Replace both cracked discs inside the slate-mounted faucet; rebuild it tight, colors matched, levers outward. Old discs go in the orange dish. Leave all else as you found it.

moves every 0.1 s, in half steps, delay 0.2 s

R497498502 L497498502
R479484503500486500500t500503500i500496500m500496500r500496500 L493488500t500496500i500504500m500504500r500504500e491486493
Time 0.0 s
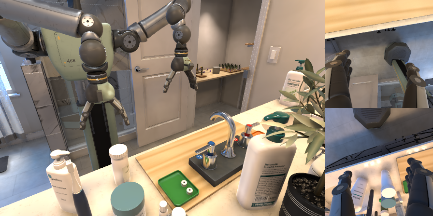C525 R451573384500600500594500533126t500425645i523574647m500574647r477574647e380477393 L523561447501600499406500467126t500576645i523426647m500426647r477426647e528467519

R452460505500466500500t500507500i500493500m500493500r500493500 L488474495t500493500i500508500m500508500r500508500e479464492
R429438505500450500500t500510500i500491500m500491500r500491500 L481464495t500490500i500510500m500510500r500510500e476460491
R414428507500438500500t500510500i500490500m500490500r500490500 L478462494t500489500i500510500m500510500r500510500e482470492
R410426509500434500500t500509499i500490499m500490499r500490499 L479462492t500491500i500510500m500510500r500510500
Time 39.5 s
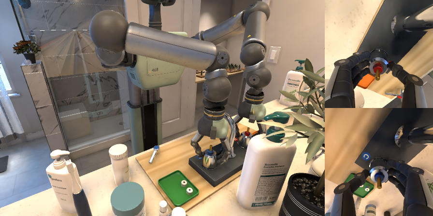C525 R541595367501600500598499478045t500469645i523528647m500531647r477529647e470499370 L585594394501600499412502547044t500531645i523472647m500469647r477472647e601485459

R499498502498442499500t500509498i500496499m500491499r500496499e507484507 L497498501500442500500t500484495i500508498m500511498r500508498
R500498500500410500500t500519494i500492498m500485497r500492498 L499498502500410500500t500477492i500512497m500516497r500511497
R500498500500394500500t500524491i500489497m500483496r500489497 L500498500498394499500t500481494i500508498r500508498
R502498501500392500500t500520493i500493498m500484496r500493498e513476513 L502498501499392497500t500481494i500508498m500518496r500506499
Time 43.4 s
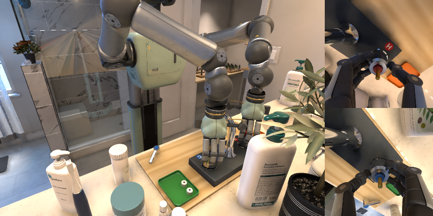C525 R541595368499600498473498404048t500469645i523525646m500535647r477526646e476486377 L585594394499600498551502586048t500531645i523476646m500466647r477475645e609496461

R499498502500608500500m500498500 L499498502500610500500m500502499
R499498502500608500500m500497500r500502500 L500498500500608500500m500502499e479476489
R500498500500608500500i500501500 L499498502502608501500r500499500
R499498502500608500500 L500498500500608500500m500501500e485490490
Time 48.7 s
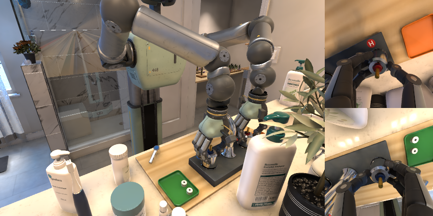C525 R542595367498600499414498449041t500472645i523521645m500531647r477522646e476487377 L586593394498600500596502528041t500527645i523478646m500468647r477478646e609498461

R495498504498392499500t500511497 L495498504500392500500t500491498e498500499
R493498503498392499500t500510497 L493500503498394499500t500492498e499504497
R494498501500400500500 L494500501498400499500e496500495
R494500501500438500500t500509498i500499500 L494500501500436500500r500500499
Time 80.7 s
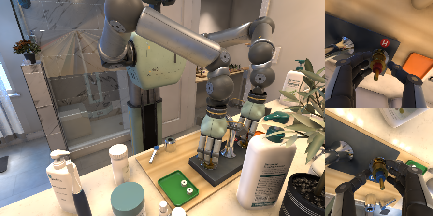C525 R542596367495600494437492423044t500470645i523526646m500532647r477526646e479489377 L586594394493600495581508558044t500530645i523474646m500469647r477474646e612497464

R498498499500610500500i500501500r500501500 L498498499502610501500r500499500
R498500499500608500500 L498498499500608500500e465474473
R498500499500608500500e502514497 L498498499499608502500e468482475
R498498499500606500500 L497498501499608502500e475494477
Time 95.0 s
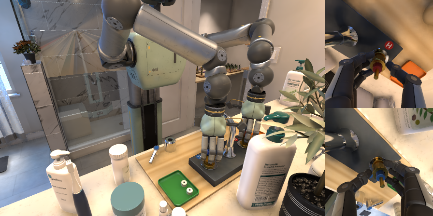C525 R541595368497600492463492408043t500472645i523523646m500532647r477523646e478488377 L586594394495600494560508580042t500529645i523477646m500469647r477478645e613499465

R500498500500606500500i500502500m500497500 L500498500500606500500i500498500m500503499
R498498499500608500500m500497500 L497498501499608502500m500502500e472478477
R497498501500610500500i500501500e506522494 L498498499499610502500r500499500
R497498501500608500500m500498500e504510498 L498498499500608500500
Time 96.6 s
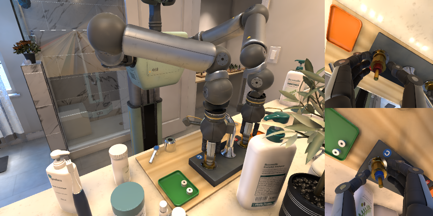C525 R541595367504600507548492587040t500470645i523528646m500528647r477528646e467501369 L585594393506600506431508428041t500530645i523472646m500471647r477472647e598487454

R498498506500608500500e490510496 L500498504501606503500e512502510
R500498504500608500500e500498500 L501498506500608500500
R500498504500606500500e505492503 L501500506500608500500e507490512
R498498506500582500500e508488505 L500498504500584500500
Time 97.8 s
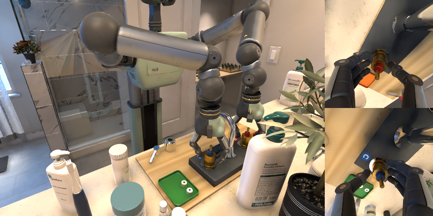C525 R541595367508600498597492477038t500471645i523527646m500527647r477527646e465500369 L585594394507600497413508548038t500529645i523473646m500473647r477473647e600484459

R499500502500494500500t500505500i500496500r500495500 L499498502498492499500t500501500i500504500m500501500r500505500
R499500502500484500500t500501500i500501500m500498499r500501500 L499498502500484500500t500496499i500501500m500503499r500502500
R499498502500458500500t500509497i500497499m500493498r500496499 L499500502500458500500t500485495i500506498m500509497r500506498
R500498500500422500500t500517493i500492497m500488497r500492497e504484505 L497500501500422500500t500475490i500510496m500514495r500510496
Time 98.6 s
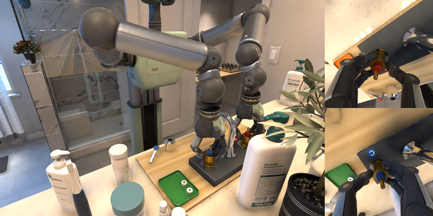C525 R540595367507600503592492538029t500480644i523514644m500527647r477516645e466497370 L584594394508600501401508487029t500521643i523487643m500474647r477489643e601490456

R507496504500392500500t500517494i500499501m500484496r500495499 L507496500498392499500t500484494i500501500m500518495r500499501
R506496506500390500500t500516494i500501500m500485496r500496499e538474522 L506498502498390499500t500486495i500499500m500516495r500498501e502514494
R507498507500390500500t500514495i500502501m500486497r500497500e538478522 L506498502498390499500t500487496r500498501
R506498509498390499500t500513495m500487497r500498499e539490518 L507496504498390499500t500489496m500517495r500498501e501506498
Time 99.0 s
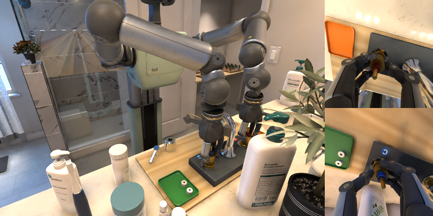C525 R540595366503600508535491593029t500479644i523511644m500526647r477515645e471491373 L585594393505600507442508419029t500521644i523488644m500474647r477489643e602495454

R505498510498390499500t500512496i500503501m500488498e533502512 L507496504500392500500t500489497i500499501r500498501e505506503
R505498510500390500500t500512496r500499499e534500514 L506498506500390500500t500490497e507506504
R502498511499392502500t500512496m500490497e532500513 L506498506498390499500m500517496e513510509
R501498513499392502500t500511496m500490497e525506509 L503498507499392497500t500491497m500516496r500499500e519518512
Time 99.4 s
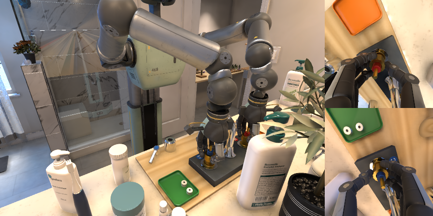C525 R541595366497600507455492589030t500478644i523513644m500526647r477515645e477489377 L585594393498600508520509402029t500521644i523487644m500474647r477487644e604496455

R501498513500390500500i500501500r500500501e521502508 L503498507501390498500m500515496e517512514
R500498512500392500500t500512496e516500508 L502498508500392500500t500492497i500499500r500498500
R497498512500390500500m500490498r500499500e513498506 L500498507498392499500m500514496e524520518
R497498512500390500500e508498505 L500498507499390497500t500493498e516508515
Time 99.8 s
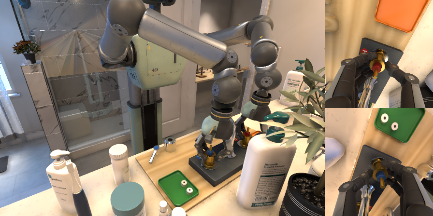C525 R542595366492600503405492529030t500478644i523514645m500526647r477516645e481488378 L586594393493600505585509448030t500521644i523486645m500474647r477486644e609498459

R496500510500390500500e502496504 L498498506501392498500t500491497m500515496
R493500507499390502500e499496502 L498498506500392500500r500501500
R493498507499392502500e494496498 L498498506500392500500t500489497i500501500m500516496r500502500e511506512
R494498506500394500500t500510497m500489497r500499500e487498494 L497498505500392500500e505498508
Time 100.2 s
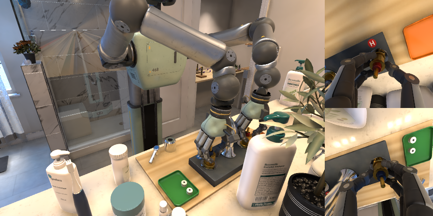C525 R542595367493600496414492449030t500479644i523515645m500527647r477515645e481486379 L586593394492600498596508527030t500522644i523485645m500474647r477485644e613501464

R492500505500394500500m500488497 L495498504499392497500t500490497
R492498502500392500500t500509497 L495498504499392497500t500491497m500515496e496500495
R494498501500414500500 L496498502500416500500t500492497i500499500m500513497r500499500
R494500501500460500500t500508498 L497498501500462500500m500512497
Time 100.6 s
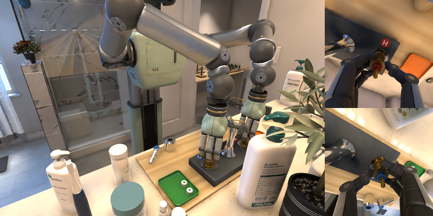C525 R542595368498600492478492403030t500480644i523515645m500527647r477515645e478483380 L586593395496600493546508589030t500522645i523486645m500474647r477487644e614501466

Rt500506498i500501501m500489498r500501500 Lt500493498r500498501
Rt500505499i500502501m500490498 Lm500514496
Rt500506498i500501501 L497498501500500500500
Rm500489498
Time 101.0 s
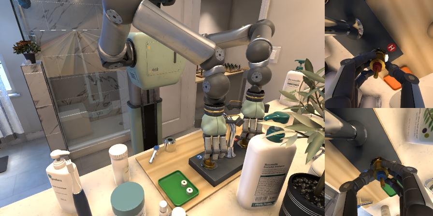C525 R541595368500600492506492401030t500479645i523516646m500527647r477516645e477482380 L586593395498600492520508598030t500522645i523485645m500475647r477485645e614501465

Rt500507498
Rt500504499m500495499 Lt500496499m500507499
Rt500499500m500501500 Lt500499500m500500501
R497500501500502500500i500501500 Lt500501500i500499500m500499500
Rt500499500r500501500 L499500502500502500500r500499500
R499498502501506498500t500499500i500502500m500501500r500502500 L499500502500508500500t500501500i500498500m500499499r500498500
R499498502499516497500t500499500i500502500 L499500502500516500500t500501500i500498500r500497500
R500498500498542499500t500494500i500506500m500505500r500506500 L500498500500540500500t500505499i500494500m500495499r500494500e493488496
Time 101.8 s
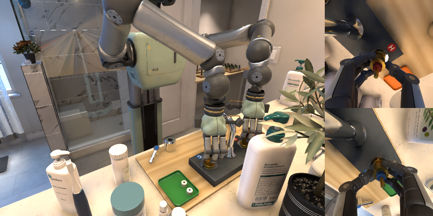C525 R541595368500600492505492400033t500478645i523517646m500529647r477516645e477482380 L586593395498600492522508597033t500524645i523484645m500473648r477484645e614501465

R502498501500578500500t500492500i500509501r500510501 L500498500500576500500t500508500i500491501r500490501
R502498501502602501500t500492500i500509501m500502499r500509501 L500498500500602500500t500505500i500491501m500498500r500491501
R502498501500606500500t500496500m500499499r500506501 L500500500500608500500m500501500e483480486
R500498500500608500500t500499500m500498499 L498498499499608502500i500496501m500503500r500497500
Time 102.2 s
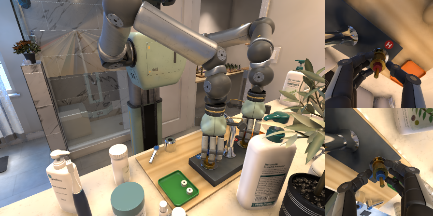C525 R541595368497600492462492408043t500472645i523523646m500533647r477523646e478486378 L586594394495600494560508580042t500529645i523477645m500469647r477477646e613498465

R497500501500610500500m500497500r500502500 L498496499499610502500r500498500
R498500499500608500500i500501500m500497500 L498498499500610500500e468476475
R498498499500608500500r500501500 L498498499500608500500
R498498499500608500500e500520493 L498498499500608500500
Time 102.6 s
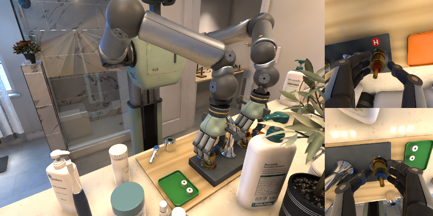C525 R542595368492600497407492465043t500470645i523527647m500530647r477528646e479493376 L586593394491600499599509510041t500530645i523472646m500471647r477472646e608492462

R498498499500610500500e498510496 L498498499500610500500e471494472
R498498499500608500500e494508494 L497498501500608500500e480508475
R497498501500610500500e488508492 L496498502500610500500e481504478
R497498501500584500500 L496498502500584500500e486506481
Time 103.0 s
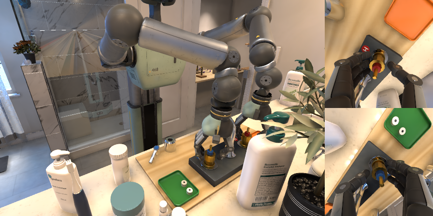C525 R542595367493600504411492544041t500470645i523528647m500529647r477528646e478496374 L586593393494600505575508434041t500530645i523472647m500471647r477472646e603490457

R496498502500540500500 L497498501500540500500
hold
hold
hold
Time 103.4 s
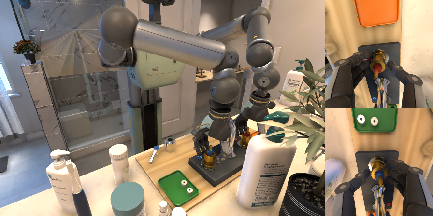C525 R541595367495600507443492581041t500470645i523528647m500529647r477528646e475497373 L586593393497600508535508407041t500530645i523472647m500471647r477472646e601490455

L498498503500500500500
Rt500502500i500498500m500498500r500499500 Lt500498500i500502500m500502500r500501500
Rt500505500i500495500m500495500r500495500 Lt500495500i500505500m500505500r500504500
R499500502i500495500 L499498502500498500500m500505500
R499500502500498500500t500505500i500495500m500495500r500496500 Lt500495500i500505500m500505500r500504500
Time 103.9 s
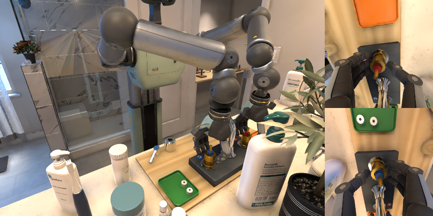C525 R542595367495600507442492581040t500470645i523527647m500528647r477528646e476497373 L586593393497600508535508407039t500529645i523473646m500472647r477472646e601490455

R499498502500496500500t500505500i500495500m500495500r500496500 L499500502500496500500t500495500i500505500m500500499r500504500
R499498502500488500500t500499500m500499500r500496500 L499500502500488500500t500498500r500504500
R499498502500474500500t500510497i500496499m500495499r500496499 L501498503500474500500t500501500r500504500
R500498504500442500500t500520493i500492497m500489497r500492498 L501498503500442500500t500491497i500504499m500508499r500503499
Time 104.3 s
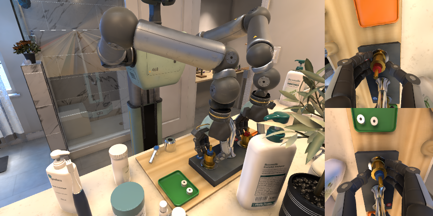C525 R542595367495600507440492580032t500474645i523521647m500524647r477522646e476497373 L586593393497600508537508408033t500524645i523479647m500474647r477477646e601490455

R500498504500410500500t500525490i500490496m500486496r500490497 L501498503498410499500t500481493i500508497m500513497r500507498
R498498506500394500500t500521491i500493497m500486495r500493497e524470522 L501498506498396499500t500478491i500509496m500515496r500508497
R497498508498392499500t500520493i500495499m500482495r500495499 L500498507500392500500t500481492
R495496508498390499500t500516494i500496500r500499500 L496498507501390498500t500482493i500505499m500519495r500505499
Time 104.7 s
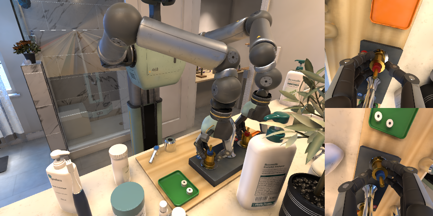C525 R542595367492600504409491540029t500479644i523514644m500526647r477513644e480492376 L586593393494600505578508438029t500520644i523485645m500473647r477483645e607496459

R494496506500390500500t500514495i500497500m500482495r500501501 L494498506501392498500t500485494i500502500m500519495r500502499e519524512
R494498506500388500500t500513496m500486497e504486509 L495498504500390500500t500486495i500501501m500518496r500501500e515510514
R494498506500390500500t500511496i500499499m500487497r500503501e492498497 L495498504498390499500t500488495i500500501m500516496e511504512
R495498504500392500500t500509497i500499500m500488497e489498495 L494498501499392497500t500489496i500499500m500517496r500500501
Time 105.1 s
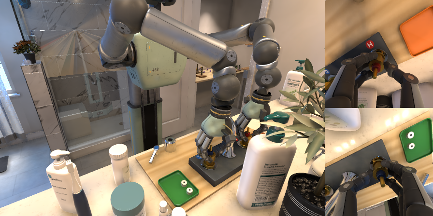C525 R542595368492600497409491459029t500479644i523514645m500526647r477512644e481486379 L587593394492600499598508516029t500519643i523488644m500472647r477486644e612500463

R496498502500392500500t500508498i500499500m500488497r500503501 L494498501500392500500t500490497i500499500m500515496e503506502
R496498502500392500500t500507498i500499500 L496498500500390500500t500491497m500515496r500499500e500500500
R496498502500398500500t500506498m500486496 L497498501498398499500i500498501
R497492501501436498500i500500499m500489497r500501500 L498494499498436499500t500491497i500497501m500513497e496498495
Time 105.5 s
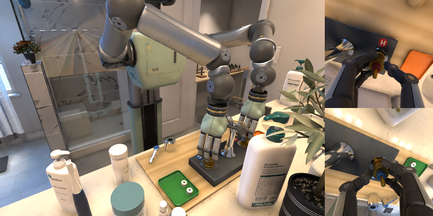C525 R541595368497600492468492406030t500479644i523515645m500527648r477514645e479483380 L586593395495600494555508583029t500520644i523488644m500473647r477486645e614501465

R499490502t500505498r500501500 L499490497r500499500
R499490502m500487497 L499490497t500492497i500499500
Rt500507498m500486496 L500492500500500500500t500491497i500501500
Rt500509497i500499500m500485496r500499500
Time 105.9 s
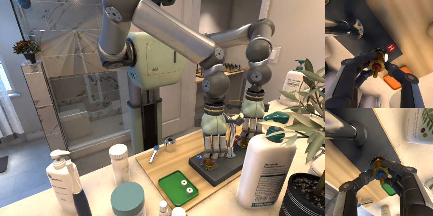C525 R541594368500600492506492400030t500478644i523515645m500526647r477516645e477480381 L586592394498600492520509598030t500521644i523486645m500473647r477484645e614500465

Rt500510497i500498500
hold
Rr500499500
hold
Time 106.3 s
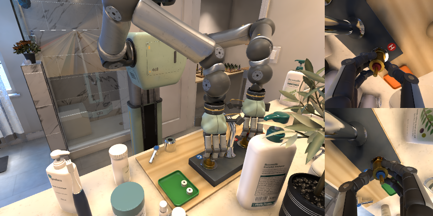C525 R541593368500600492506492400030t500478645i523514645m500526647r477515645e477480381 L586592394498600492520508598030t500521644i523486645m500473647r477484645e614500465

R499490502 L499492502
R499476502t500508497i500499500m500486496r500501500 L499482502
R496448502t500508498m500487496 L499466502e488470500
R496422502498502499500i500499500 L498450503e483452504
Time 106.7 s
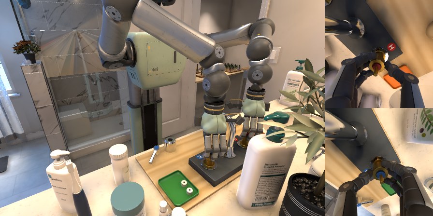C525 R541592368500600492506492400030t500478645i523514645m500526647r477514645e476479381 L586591394498600492520508598030t500521644i523486645m500473647r477484645e614499466

R495422508500516500500m500486496 L494440506500506500500e484454506
R493442515503536499500i500501500 L493442507501514498500e487464506
R490472520505560496500 L492452509501522498500e488470504
R488494523506578494500 L487466513503532499500
